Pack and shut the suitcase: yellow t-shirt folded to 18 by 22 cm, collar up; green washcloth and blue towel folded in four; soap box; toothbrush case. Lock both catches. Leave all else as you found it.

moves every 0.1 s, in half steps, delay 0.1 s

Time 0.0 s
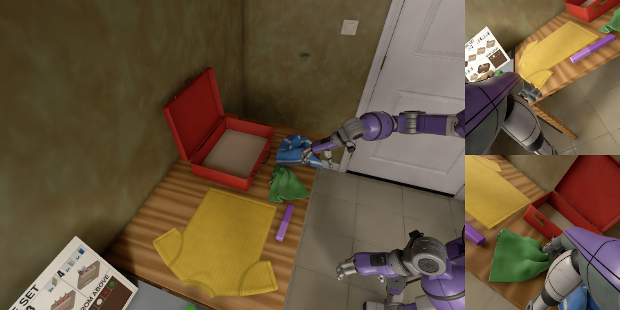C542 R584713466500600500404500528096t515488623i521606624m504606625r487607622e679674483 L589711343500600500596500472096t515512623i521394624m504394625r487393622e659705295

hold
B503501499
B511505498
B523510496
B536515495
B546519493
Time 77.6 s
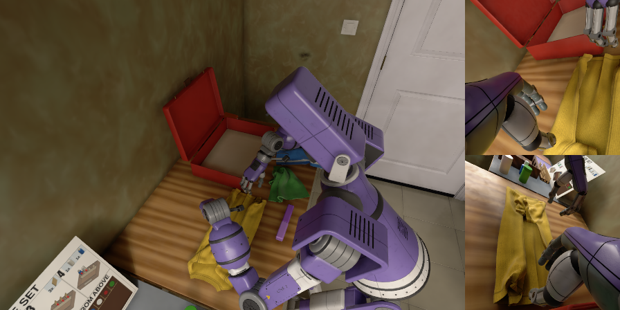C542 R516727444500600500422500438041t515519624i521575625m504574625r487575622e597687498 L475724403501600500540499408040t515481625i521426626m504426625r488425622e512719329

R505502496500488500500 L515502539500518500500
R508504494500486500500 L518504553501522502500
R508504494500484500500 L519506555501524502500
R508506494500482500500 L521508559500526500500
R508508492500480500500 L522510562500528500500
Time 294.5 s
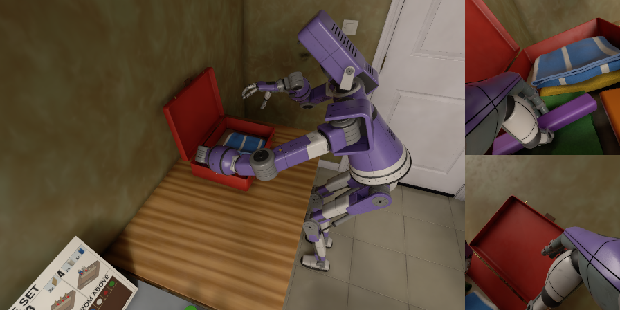C542 R519682545442582502419442504096t515490624i521599626m504603625r487605622e599708589 L477740499518597514495515401023t515474624i521436626m504435626r487436621e523678431

Lt500483495i500509497
Lt500493499i500504499m500502500r500501500
Lt500501500i500499500m501500500r501500500
Lt500501500m500499500r500499500
Lt500501500i500498500m500498500r500498500
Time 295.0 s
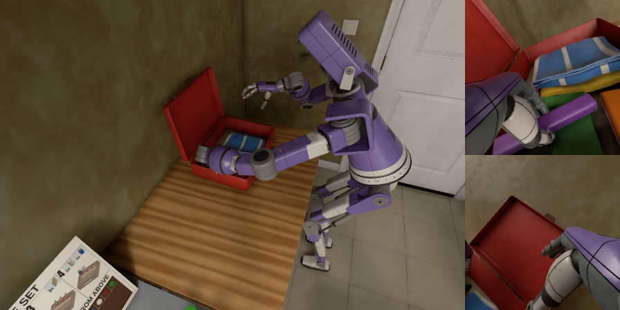C542 R519682545442582502419442504096t515490624i521599626m504603625r487605622e599708589 L477740499518597514495515401027t515476625i521435626m504434626r488435622e523678431

Lt500501500i500498500m500497500r500497500
Lt500504500i500495500m500495500r500495500
Lt500507499i500490499m500491499r500491500
Lt500505499i500492499m500493499
Lt500503500
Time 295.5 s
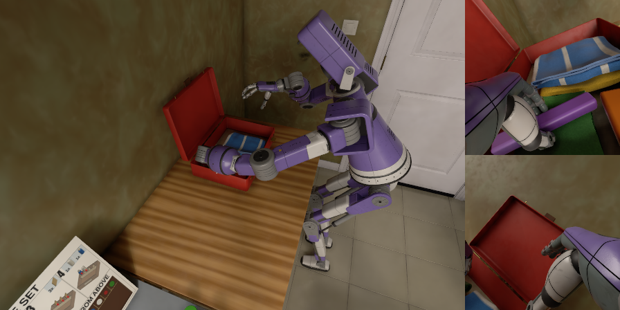C542 R519682545442582502419442504096t515490624i521599626m504603625r487605622e599708589 L477740499518597514495515401041t515481624i521425625m504425625r487426622e523678431

Li500499500
hold
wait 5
L500482500
L500458500
L500440500
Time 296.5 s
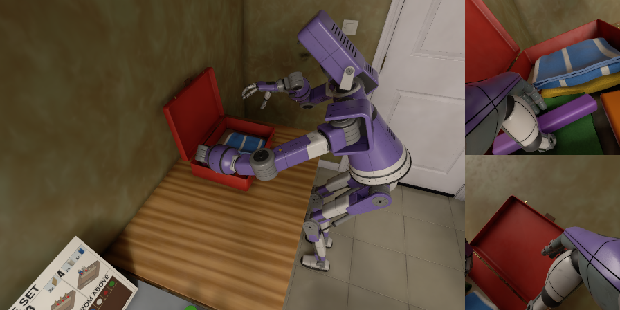C542 R519682545442582502419442504096t515490624i521599626m504603625r487605622e599708589 L477736499518597514495515401043t515482624i521424625m504424625r487424622e523677430

L500438500
L501432497
L502430490e496464480
L508422477e501460467
L512418462e507460456
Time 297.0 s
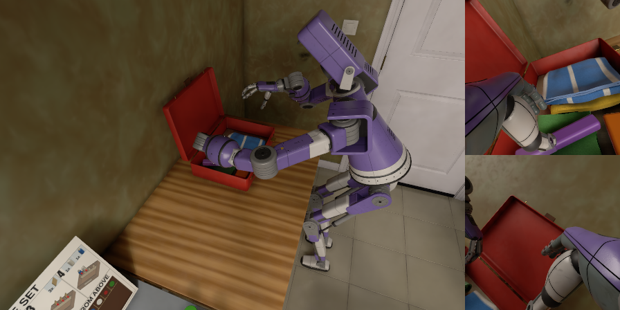C542 R519682545442582502419442504096t515490624i521599626m504603625r487605622e599708589 L477718497518597514495515401043t515482624i521424625m504424625r487424622e523668424

L519426447e519466442
L521436437500498500500
L526452433502492504500
L530460427505488507500
L533472423506486508500
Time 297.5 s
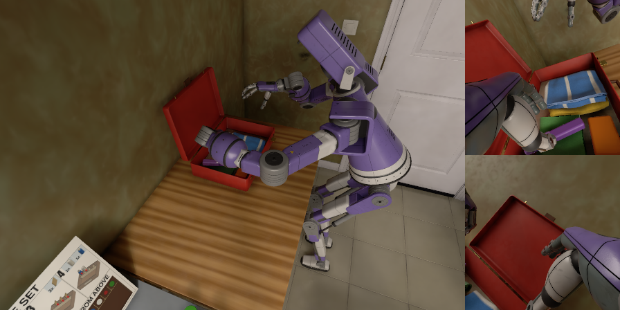C542 R519682545442582502419442504096t515490624i521599626m504603625r487605622e599708589 L483703481514598516500516401043t515482624i521424625m504424625r487424622e531661405

L534476421506484508500
L536478420506484508500
L538480421506486508500
L538484421505486507500
L537488423505488507500
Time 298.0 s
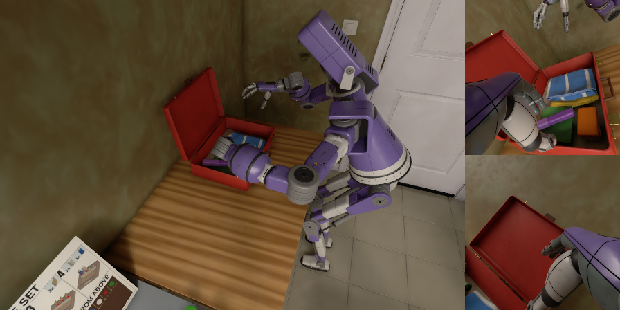C542 R519682545442582502419442504096t515490624i521599626m504603625r487605622e599708589 L492697461503598522512521403043t515482624i521424625m504424625r487424622e551658385

L534492427505490507500
L533494429504490505500
L532498432504490505500
L530498437502490506500e566488472
L520500455
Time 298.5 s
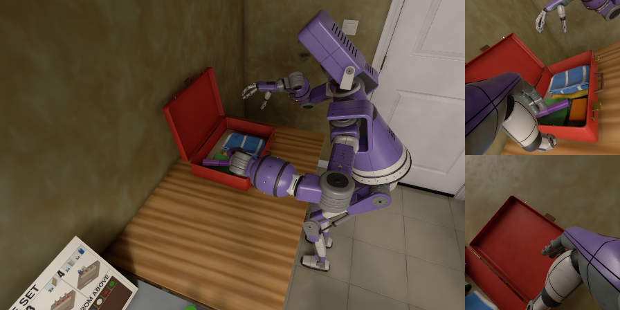C542 R519682545442582502419442504096t515490624i521599626m504603625r487605622e599708589 L501696443495597525520525405043t515482624i521424625m504424625r487424622e570653375

L509500481
L501502497
hold
Rt500504501i500504499m500499500r500498500 Lt500498500i500501500m500501500r500502500
R502502506499498498500t500510501i500498499m500493500r500493500 L498486512503494501500t500494500i500504500m500505500r500505500
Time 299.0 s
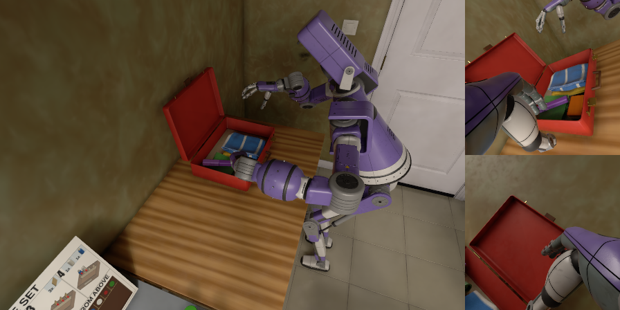C542 R519682545442582502419442504096t515491624i521600626m504603625r487604622e598708589 L502696441494597525520525405042t515482624i521424625m504424625r487425622e573653374

R505504513501496497500t500514501i500493499m500488500r500488500 L496470526503490501500i500504500r500505500
R509504520500494496500t500512500i500490499m500488500r500488500 L494458537503486503500t500495500i500504500m500505500r500505500
R510504519500494496500t500510500i500490500m500488500r500488500 L493456540505486502500t500496500i500504500m500505500r500505500
R510506519500492496500t500510500i500488500m500488500r500488500 L493456540505484502500t500496500i500504500
R512506519500492496500t500512500i500488500m500488500r500488500 L491454541505484502500i500504500m500503500r500502500
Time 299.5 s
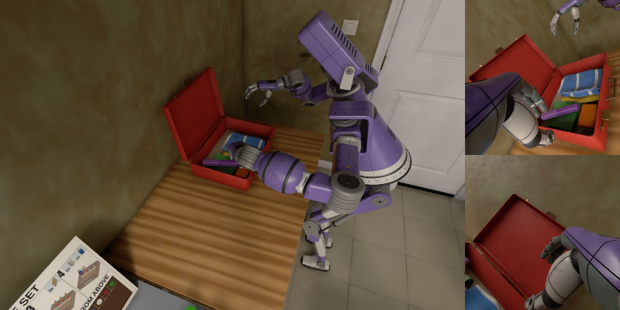C542 R521683549445583500417445500062t515509625i521586626m504585625r487586622e604706593 L500686449490596527531529409027t515474624i521431625m504432625r487433622e572652375

R513506521500492496500t500510500i500489500m500489500r500489500 L490454543503482503500t500496499i500502500m500501500
R513506521500494496500t500502500i500499500m500499500r500495500 L489454546505482502500t500499500
R514508522501494493500t500498500i500499500m500499500r500499500 L489452550505482502500i500501500
R513506521501492493500t500502500i500497500m500498500r500499500 L487452551506482504500t500501500
R514508522500490494500t500506499i500495499m500496499 L483452553506480504500
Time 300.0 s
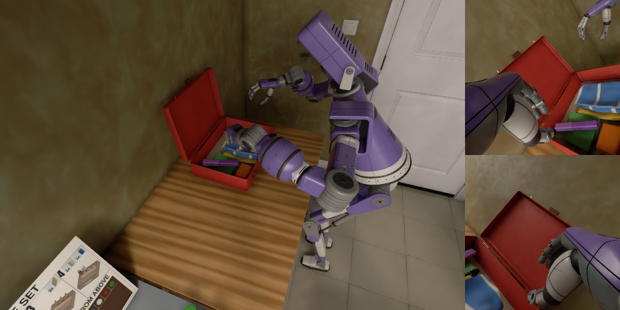C542 R525684554449586497414449494046t515516625i521577626m504577625r487577622e611703599 L497674461484594529544533417024t515472624i521434625m504433625r487433622e566652377

R515508524500490494500t500501500i500499500m500499500 L482450555506478504500
R515508524501490493500t500501500i500499500m500499500r500499500 L480450561505478502500
R516508523501490493500 L479454563505476502500
R516510523500490494500i500499500 L475456565506476504500
R516510523500490494500 L474458567506476504500
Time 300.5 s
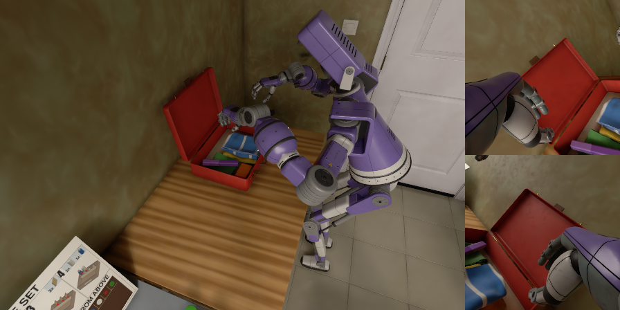C542 R529687560455589493412454485040t515519625i521574625m504574625r487575622e621698604 L491662477475593529559538429024t515472624i521434625m504433625r487433622e551653385

R516510523501490493500 L472460568508476503500e432492555
R516510523501490493500 L469464572508476503500e434484560
R516512523501490493500 L466466578505480502500e429488573
R516512522501490493500 L462468584504486500500e429490584
R515512520503488492500 L456470590504488498500e433482593
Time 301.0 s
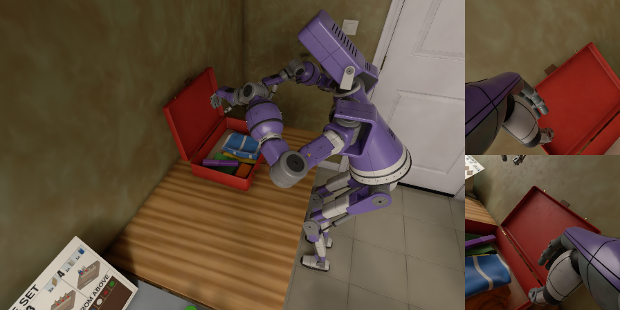C542 R534690566461592490411460477040t515519625i521574625m504574625r487575622e630693608 L482653496469591529570542442024t515472624i521434625m504433625r487433622e533651402

R515510520503488492500 L452468592504488500500
R516512517501490493500 L451472595503488501500
R516510517502490495500 L448474594503490501500
R515512515502490495500 L448476592504490498500
R515512515501490493500 L446478588504488498500
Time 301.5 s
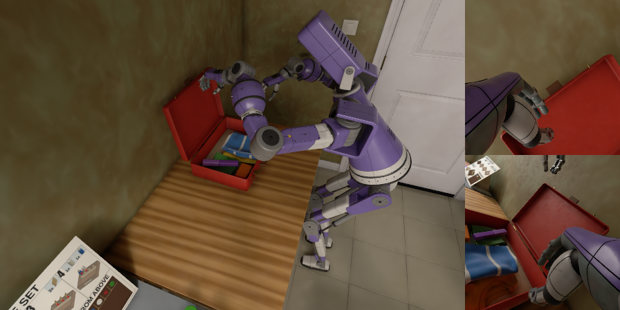C542 R538693570467594489412466467040t515519625i521574625m504574625r487575622e636688610 L469645519467590528576543451024t515472624i521434625m504433625r487433622e521646428

R515512515501490493500 L447482581504488500500
R517512515502490495500e519480505 L447484575503490501500
R515514515502492495500e519480505 L450486562503490501500
R518514516502492495500 L454488554504490500500
R516512517502492495500 L457494542504490500500
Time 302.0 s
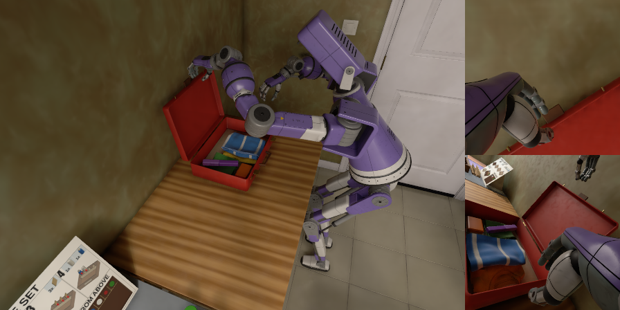C542 R542696574473596488413471460040t515519625i521574625m504574625r487575622e641684611 L456641538466590527581543459024t515472624i521434625m504433625r487433622e518641451

R518514516502492495500 L458496535503492501500
R518514516502490495500 L462500527502494499500
R518514516502486495500 L465502519501496497500
R519516518504482494500 L467506514498498494500
R521520519504480494500 L469510513498498494500
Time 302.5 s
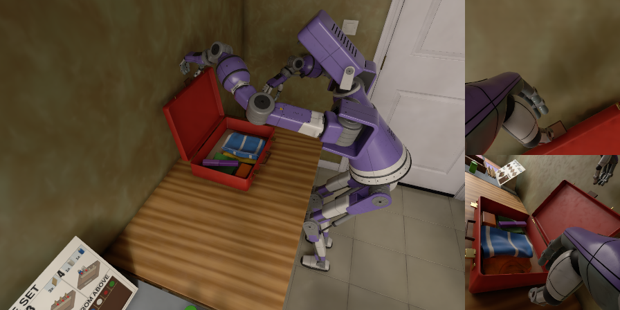C542 R547700578479597488417476450040t515519625i521574625m504574625r487575622e644682611 L447641544467591526584541463024t515472624i521434625m504433625r487433622e521638465

R522520521504480494500 L472514512498498494500
R522520521504480494500 L476516510498500494500
R521520519504480494500 L475516508497500493500
R521522519504482494500 L477518508497500493500
R516516513502488495500 L487512505
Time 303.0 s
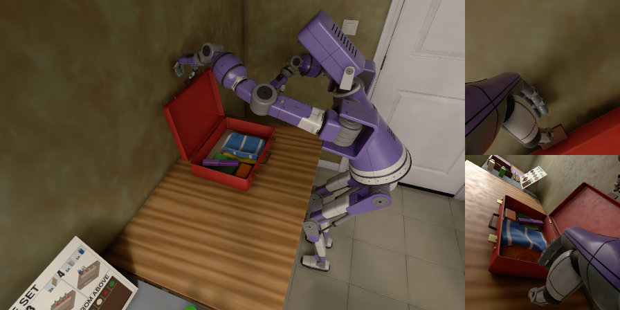C542 R553705584486598488426482435040t515519625i521574625m504574625r487575622e646682611 L441645547473593524586534463024t515472624i521434625m504433625r487433622e525636477

R507506506 L494506502
hold
hold
hold
Lm499497501
hold
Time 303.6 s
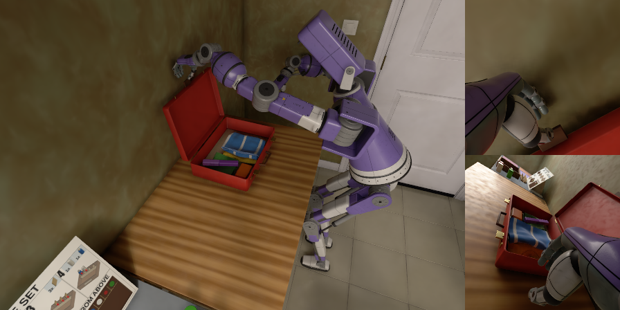C542 R554706584487598488427483434040t515519625i521574625m504574625r487575622e646682611 L440646547473593524586535463023t515472624i521434625m504435625r487433622e525636478

R498502501 Lm499496501
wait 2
Lm500496500
hold
Lt500499500i500501500m500498500r500502500
L498506496t500498500m500500501
L500510496498500496500t501492498i500504499m500502500
L500514496t501485496i499508498m500505499
L504512498t501486496m500505498
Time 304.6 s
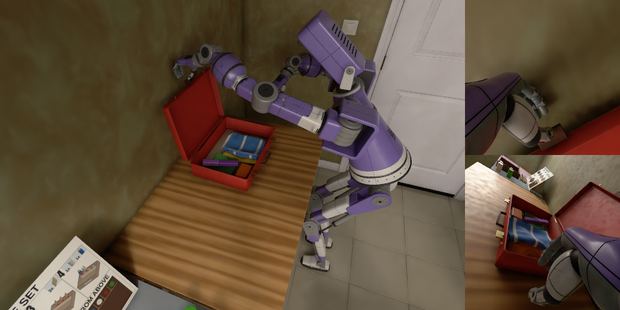C542 R553706584488598488427483434040t515519625i521574625m504574625r487575622e646682611 L440647547474594523586533462012t516465622i521438624m504437625r487435622e525636478

L504512498499500498500t501492498i500504499m500503499
L502516499t499509503i501495502m500496501
L498518501t499513504
L496502502t499516504
L496492502i500498500
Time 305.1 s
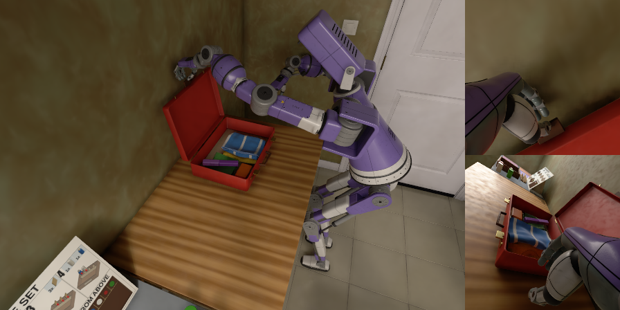C542 R553706584487598488427483434040t515519625i521574625m504574625r487575622e646682611 L441650546475594523587532462018t515470624i521437625m504436625r487435622e524638476

Lt501500500
Lt500497499
Lt500496499
hold
Lt500499500
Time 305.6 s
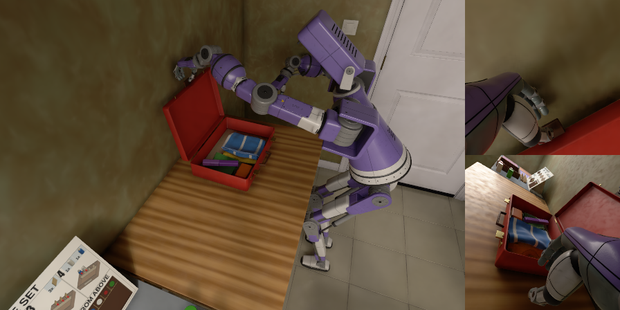C542 R553706584488598488427483434040t515519625i521574625m504574625r487575622e646682611 L441648546475594523587532462021t515471624i521436625m504435625r487435622e524637477

L500506500
L501510502
L501514502
L502512499
L502512499
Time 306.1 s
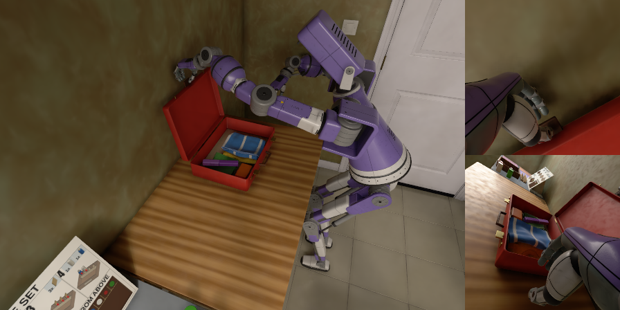C542 R553706584487598488427483434040t515519625i521574625m504574625r487575622e646682611 L441650547475594523587533462020t515471624i521436625m504435625r487435622e523639475

L502512499
L501510502
L500508500
hold
L498500501
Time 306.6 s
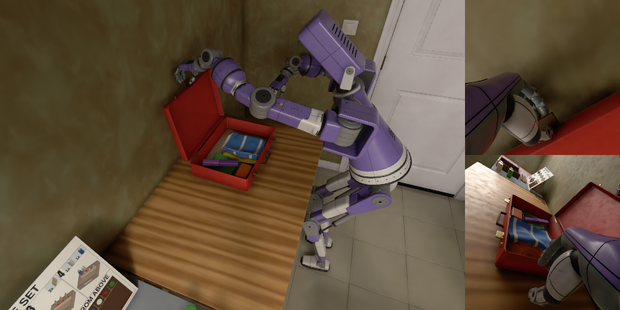C542 R554706584487598488427483434040t515519625i521574625m504574625r487575622e646682611 L442652547474594523587533462018t515469624i521436625m504435625r487435622e523640474

Lt500503501
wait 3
Lt500503500
Lt500496500i500504500m500505500r500505500
L498502501498500501500
Li500504500m500505500r500505500
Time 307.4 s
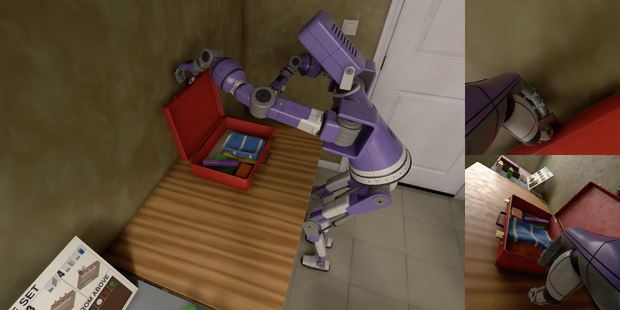C542 R553706584487598488427483434040t515519625i521574625m504574625r487575622e646682611 L441652547474594522587532462013t515468625i521439625m504440625r487439622e523640475

L500500500t500501500i500504500m500505500r500505500
L500502500i500504500m500505500r500505500
L500504500i500504500m500505500r500505500
Li500505500m500505500r500505500
L500504500i500505500m500505500r500505500
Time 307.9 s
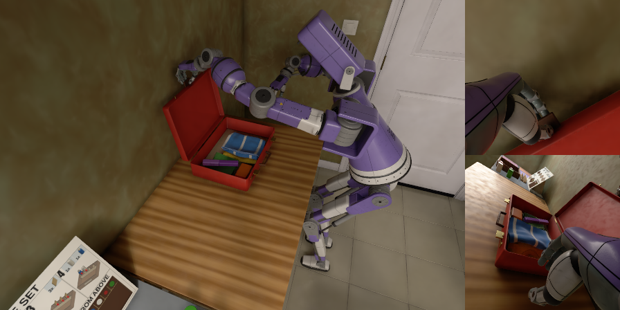C542 R553706584487598488427483434040t515519625i521574625m504574625r487575622e646682611 L442652547474594522587533462008t515468624i521444625m504446626r487445622e523640475

L500504500i500505500m500501500r500500499
L502506499t500497499i500501499m500501499r500502499
Lt500492498i499503498m500502498
L500506500t501489497i499505497m500504498r501502499
Li499506497r501503499
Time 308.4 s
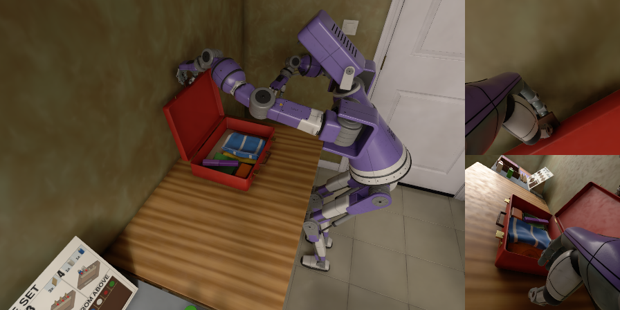C542 R553706584487598488427483434040t515519625i521574625m504574625r487575622e646682611 L442652546474594522587533462004t515466624i521446625m503447625r487446622e522640474

Li500506498
hold
Lm501505498
hold
L504502498
L511500495502498499500
L518500492
L520500491
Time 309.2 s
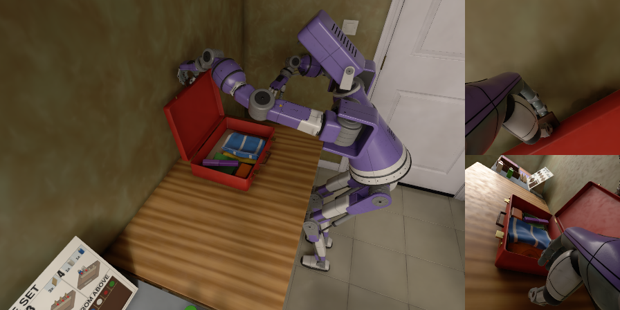C542 R553706584487598488427483434040t515519625i521574625m504574625r487575622e646682611 L444652546474594523587533463004t516466624i521446625m504447626r487446622e521641471

L522500491501500502500
L524498490
L528498488
L533498486500500500500
L541498483501500502500
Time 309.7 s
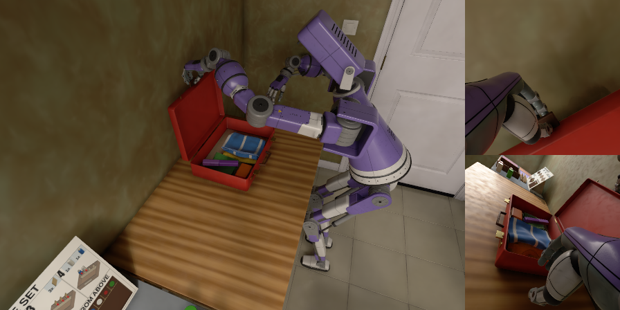C542 R553706584487598488427483434040t515519625i521574625m504574625r487575622e646682611 L450650543473593523586534463004t515466624i521447625m504447625r488446622e519643462

L544500481
L548500480501500502500
L552502478e497504451
L553504477501500502500
L555506477
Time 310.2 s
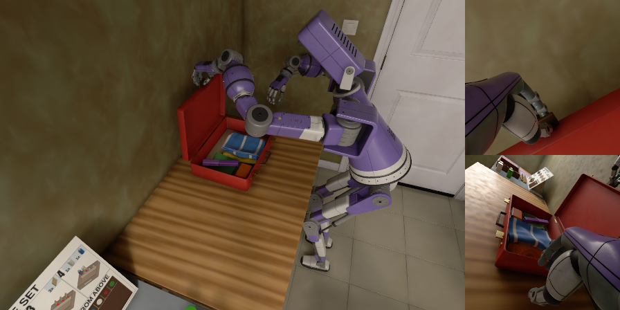C542 R553706584487598488427483434040t515519625i521574625m504574625r487575622e646682611 L463650537470592524585537463003t515466624i521447625m504448625r488447622e518645451

L555508477503500501500
L555508477504500505500
L553510477505502507500
L550512479505502507500
L544512481505500507500
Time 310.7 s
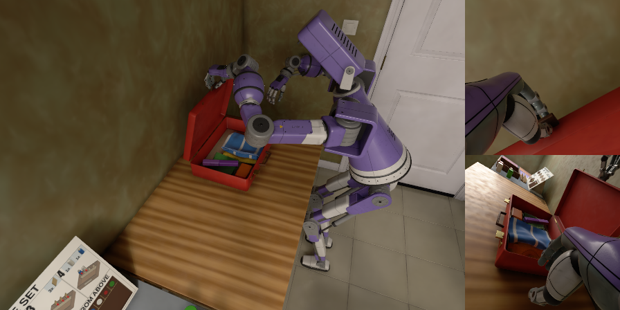C542 R553706584487598488427483434040t515519625i521574625m504574625r487575622e646682611 L476651531466590527583543464003t515466624i521448625m504448625r488447622e518649440

L541512483505500507500e504506468
L535512485504502505500e504504474
L531512487504502505500
L526510489504500505500
L523510492
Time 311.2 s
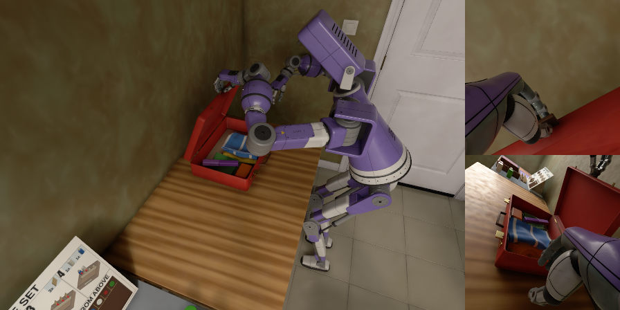C542 R553706584487598488427483434040t515519625i521574625m504574625r487575622e646682611 L485654527460586531580549466003t515466624i521448624m504448625r488448622e519652433

L517508495501500502500t502489497i499502499m500502499
L516506496502500504500
L512506497
hold
hold
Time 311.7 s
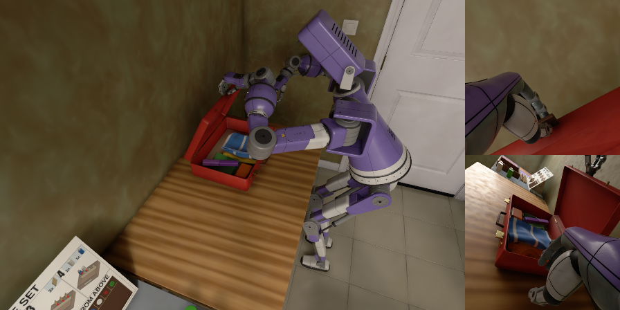C542 R553706584487598488427483434040t515519625i521574625m504574625r487575622e646682611 L488655526459585532579551466003t515466624i520448624m504448625r488447622e519653432

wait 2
L497500503 B499501500
L496500506 B497501500
L495500509 B496502500
L493500509 B495503500
L490500513 B494504500
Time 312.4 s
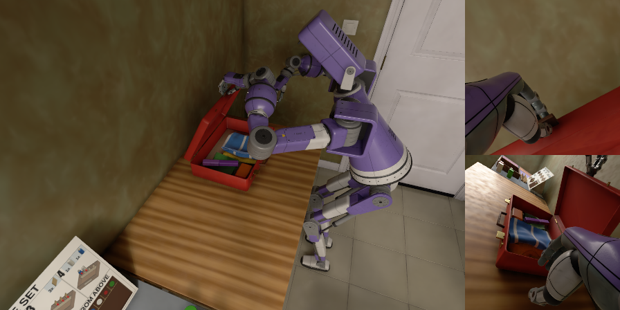C542 R555706583487598488427483434040t515519625i521574625m504574625r487575622e647682610 L488655526459585532579551466003t515466624i520448624m504448625r488447622e520653432

L489500515 B492504500
L487502516 B491505500
L484500520 B489506500
L483500520 B489506500
L482500523 B488507500
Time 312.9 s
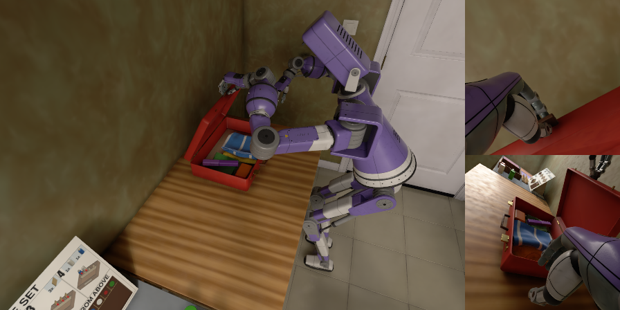C542 R558706579488599488427483434040t515519625i521574625m504574625r487575622e651682606 L488655526459585532579551466003t515466624i520448624m504448625r488447622e523653432

L482500525 B487507500
L480502526 B486508500
L480502526 B486508500
L479500526e498494520 B486508500
L477500527 B485508500
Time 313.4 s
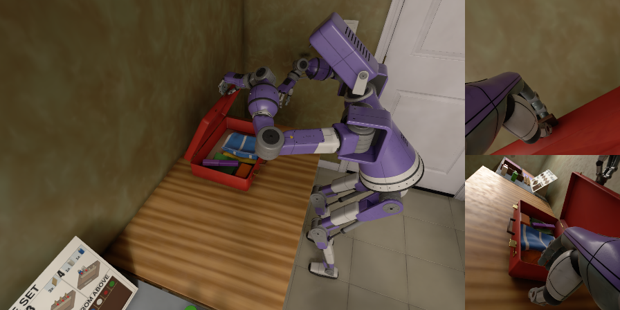C542 R563706573488599488427483434040t515519625i521574625m504574625r487575622e656682600 L488655527459585532579551466003t515466624i520448624m504448625r488447622e527653431

L477500527 B484508500
L477500527 B484508500
L476500530 B485509500
L478500529 B485509500
L479500526 B485508499
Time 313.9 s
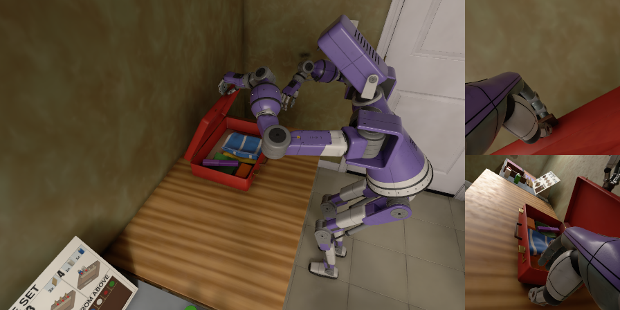C542 R569706567487598488427483434040t515519625i521574625m504574625r487575622e661682593 L488655527459586532579551466003t515466624i520448624m504448625r488447622e533652432

L479502526 B485508500
L481502528 B486508500
L480500526t504489497i501502500 B487507500
L480500524 B487507500
L482500525 B488507500
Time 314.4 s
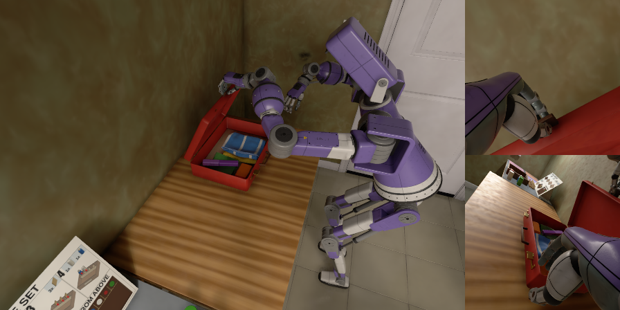C542 R574706560488599488427483434040t515519625i521574625m504574625r487575622e667682587 L488655527459585532579551466003t515465624i521447625m504447625r488447622e539652432

L485502521 B489506500
L486502519e503492516 B490505500
L488500518 B491505500
L490500517 B492505500
L490500513 B494504500
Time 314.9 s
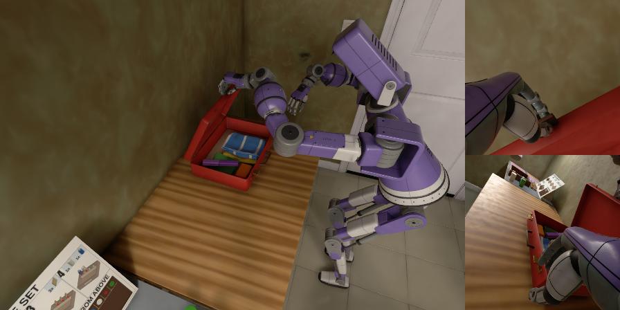C542 R578706556487598488427483434040t515519625i521574625m504574625r487575622e671682582 L488655526459585532579551466003t515465624i522447625m504447625r488447622e543651432

L492500512 B495503500
L493500509 B496502500
hold
hold
hold
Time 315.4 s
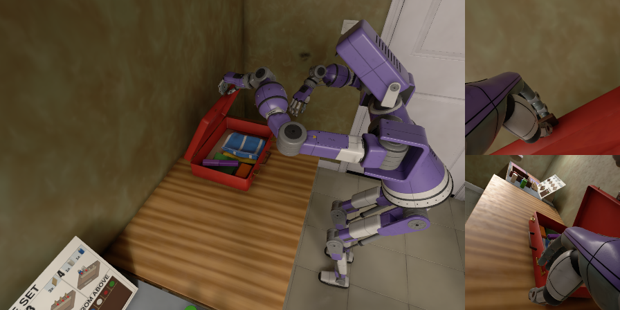C542 R580706554487598488427483434040t515519625i521574625m504574625r487575622e672682581 L488655526459585532579551466003t515465624i522447625m504447625r488447622e545651433

hold
hold
L507502495501502502500
L516504491
L519506488503502503500
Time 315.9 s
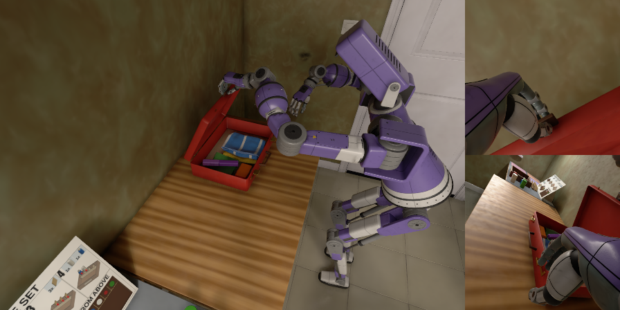C542 R580706554488598488427483434040t515519625i521574625m504574625r487575622e672682581 L488656526458585533578552465003t516465624i522447625m504447625r488447622e544651431

L519506490503500503500
L521508489503500503500
L523510488504500505500
L525512487504500505500
L529514486502500506500
